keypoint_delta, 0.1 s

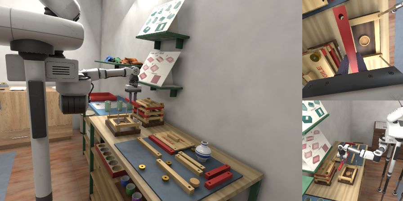R -112 285 1206, 0 100 0, -87 0 -49, 23. Base. Camera 490, 2 21 98, 100 -9 0

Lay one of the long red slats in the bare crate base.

R500507500492500496508500504 B500500500
